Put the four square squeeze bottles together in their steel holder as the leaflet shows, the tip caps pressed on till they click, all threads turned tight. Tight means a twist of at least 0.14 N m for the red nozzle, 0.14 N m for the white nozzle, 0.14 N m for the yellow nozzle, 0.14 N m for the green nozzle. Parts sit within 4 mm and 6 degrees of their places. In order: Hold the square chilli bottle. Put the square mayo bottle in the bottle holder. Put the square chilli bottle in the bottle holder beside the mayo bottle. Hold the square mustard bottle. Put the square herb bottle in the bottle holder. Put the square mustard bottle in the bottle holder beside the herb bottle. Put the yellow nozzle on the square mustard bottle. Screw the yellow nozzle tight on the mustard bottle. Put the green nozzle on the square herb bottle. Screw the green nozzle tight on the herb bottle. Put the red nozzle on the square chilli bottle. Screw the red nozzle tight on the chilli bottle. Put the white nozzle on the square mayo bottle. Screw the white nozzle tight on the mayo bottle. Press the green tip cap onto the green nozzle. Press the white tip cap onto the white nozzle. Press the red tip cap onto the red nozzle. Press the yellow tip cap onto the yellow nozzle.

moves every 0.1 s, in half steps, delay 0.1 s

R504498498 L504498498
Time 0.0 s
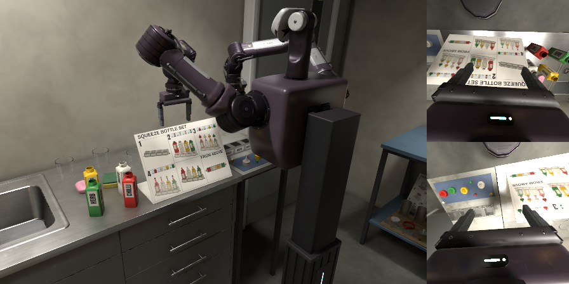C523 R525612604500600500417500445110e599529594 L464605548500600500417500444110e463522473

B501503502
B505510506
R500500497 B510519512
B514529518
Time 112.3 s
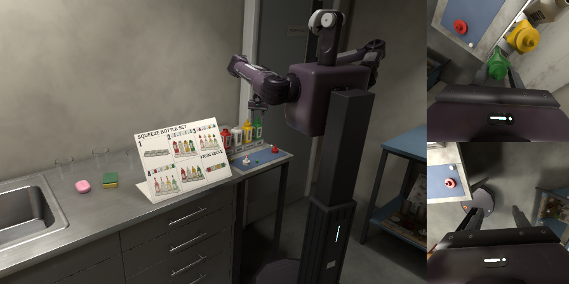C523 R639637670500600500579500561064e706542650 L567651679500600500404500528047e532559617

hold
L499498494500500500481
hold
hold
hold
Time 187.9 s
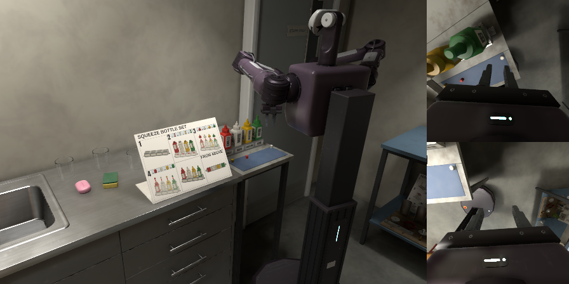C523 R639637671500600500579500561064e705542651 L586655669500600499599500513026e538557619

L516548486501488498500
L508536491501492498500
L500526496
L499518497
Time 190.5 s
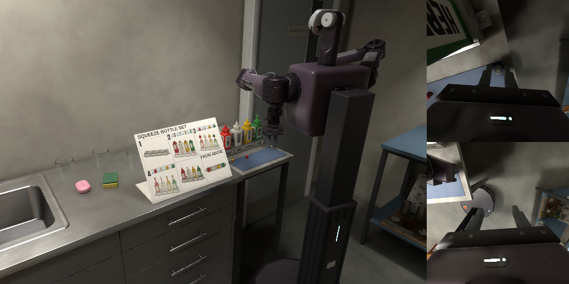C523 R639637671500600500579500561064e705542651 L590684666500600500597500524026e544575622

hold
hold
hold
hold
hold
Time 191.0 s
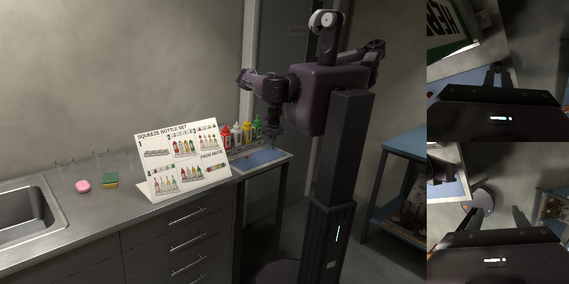C523 R639637671500600500579500561064e705542651 L590684666500600500597500524013e544575622

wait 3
L490480496
L478456493
L464424489
L454398487e453428480
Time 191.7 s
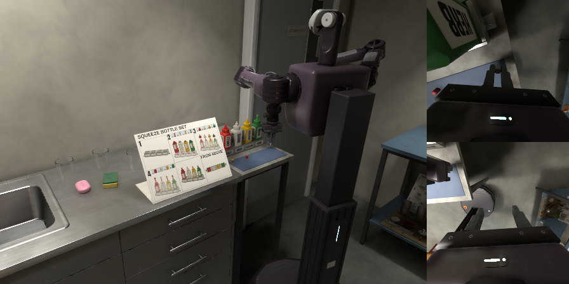C523 R639638671500600500579500561064e705542651 L587678665500600500597500524013e541572621

L448384486e449424472
L446382485e450432466
L448382486e458430462
L446386485e465432459
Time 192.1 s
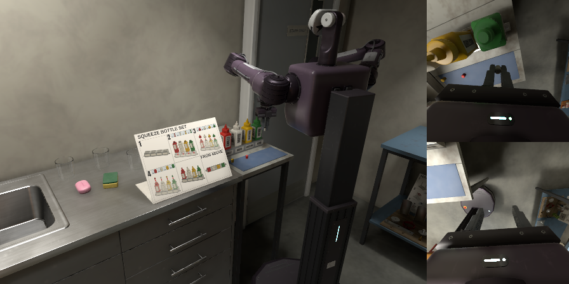C523 R639637670500600500579500561064e705542651 L575653663500600501597500524013e528557615

L431396482e466426450
L414414479e463436443
L401446477
L396478474
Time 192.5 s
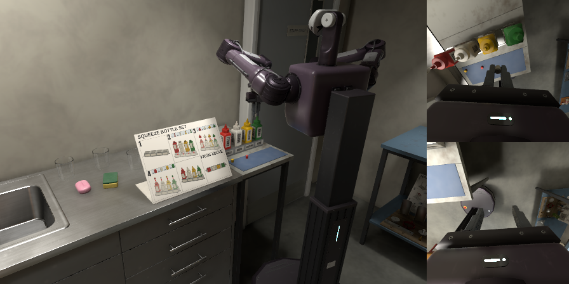C523 R639638670500600500579500561064e706542650 L559632660500600500597500524013e519541603

L403496477
L422504481
L445510486
L461514490
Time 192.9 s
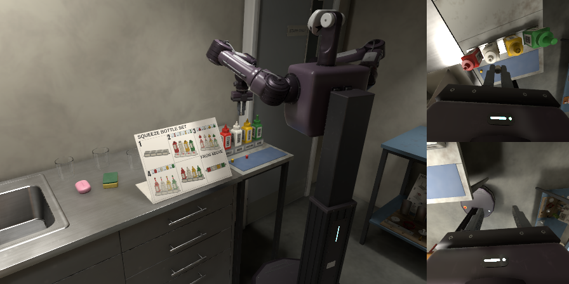C523 R638637670500600500579500561064e706542650 L539632655501600500597500524013e509540592

L481516493
L493516496
L499512497
hold
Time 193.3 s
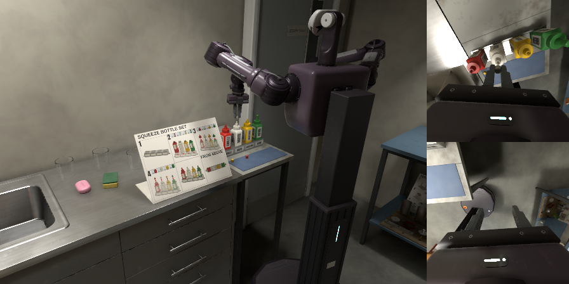C523 R639637670500600500579500561064e706542650 L536635655500600500597500524013e506542590

L499502497
hold
hold
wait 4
L502506497
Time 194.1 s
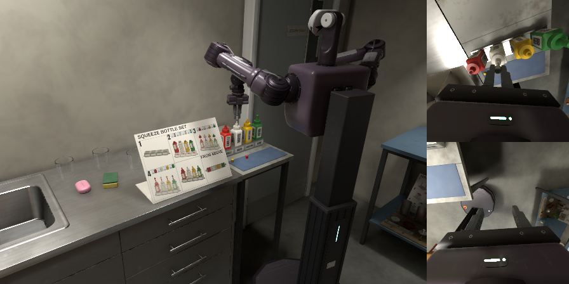C523 R639637670500600500579500561064e706542650 L536636655500600500597500524013e506543590

L502514497
L501518498
L499520497
L499518497e505504510
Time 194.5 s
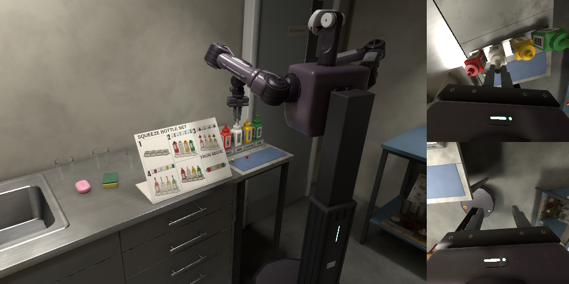C523 R639637670500600500579500561064e706542650 L536639655500600500597500524013e506544591

L499514497
L499510497
L502510497
L500512496
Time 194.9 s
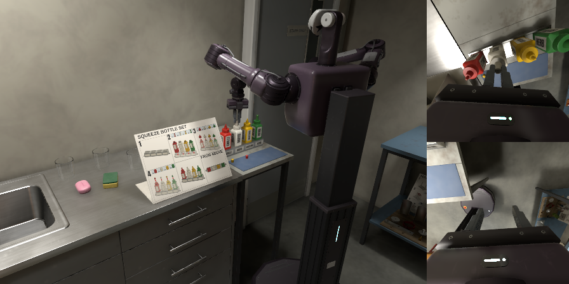C523 R639637670500600500579500561064e706542651 L536642655500600500597500524013e506545592

L499516497
hold
hold
L499506497498500499513
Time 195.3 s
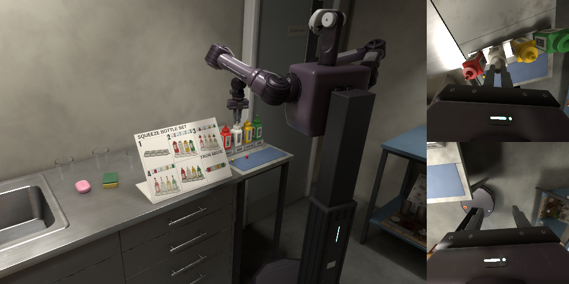C523 R639637670500600500579500561064e705542651 L536642655500600500597500524013e506545592

L499500497
L499498497
hold
hold
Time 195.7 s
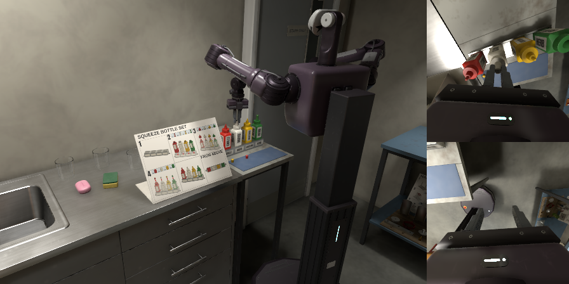C523 R639638671500600500579500561064e705542651 L536642655500600499597500524016e507545592

hold
hold
hold
L500480496502502501500
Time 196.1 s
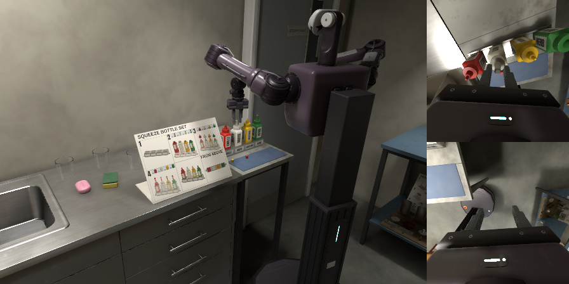C523 R639637670500600500579500561064e706542650 L536642655500600499597500524026e506545592

L504462490502510501500
L520462461500532500500
L536482433500550500500
L540530426500544500500
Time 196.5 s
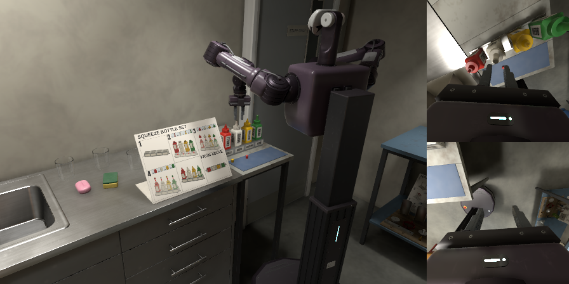C523 R639638671500600500579500561064e706542650 L539636649500600500600500507026e506542588

L536578433500530500500e491526504
L530596445498520499500e493534515
L526592455498512499500
L521580463500508500500
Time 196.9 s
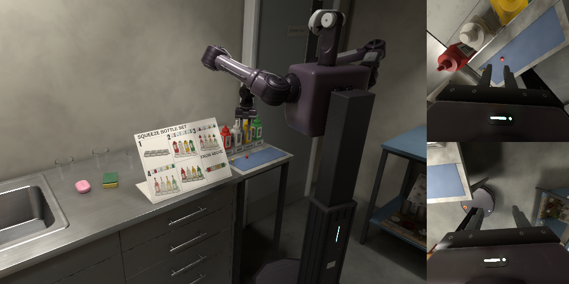C523 R639637670500600500579500561064e705542650 L546652636500600500599500485026e503546587

L515564469503508499500
L511548479e495536508
L505538484500502500500e495542508
L503526492e493538503
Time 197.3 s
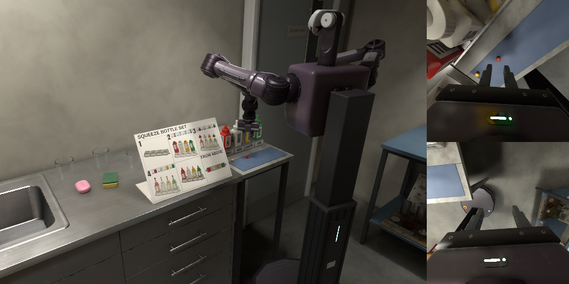C523 R639637670500600500579500561064e706542650 L549666631500600500598500481026e502554590

L499518497e496528502
L499510497e496522500
L501504498e497514501
Le497510498
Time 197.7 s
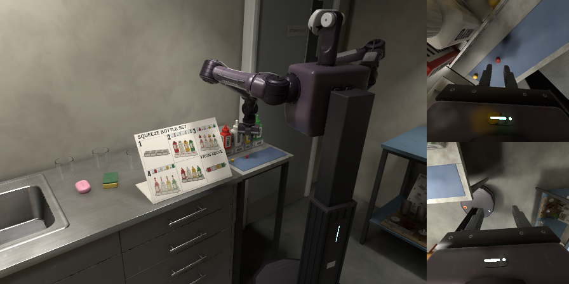C523 R639637671500600500579500561064e705542651 L550669630500600500598500481026e501561590

L499500497
hold
hold
hold
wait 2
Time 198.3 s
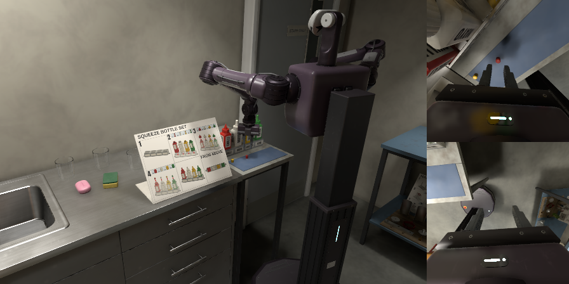C523 R639637670500600500579500561064e706543650 L549670630500600500598500481026e500562590

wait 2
L501516498
L501534498
L500550496
L500554496
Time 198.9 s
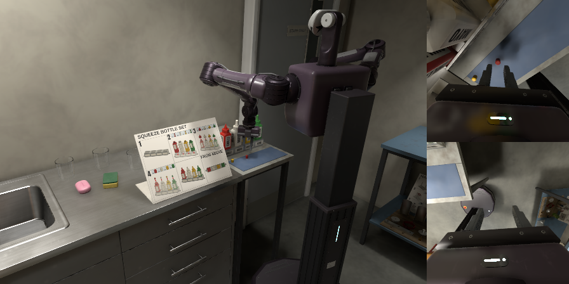C523 R639637670500600500579500561064e706542650 L550675630500600500598500481026e501566592

L500546496
L501532498e497534501
L499516497e498526496
L499504497e496514495
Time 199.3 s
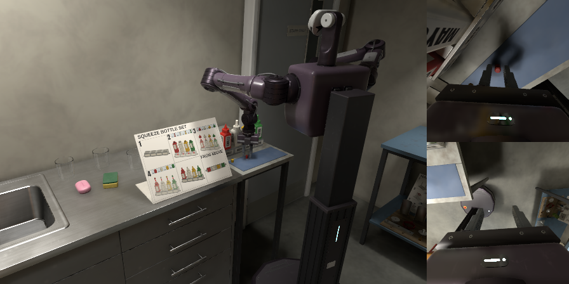C523 R639638671500600500579500561064e706543650 L550684630500600500598500481026e502571593

Le498504499
hold
L501498498500500500481
hold
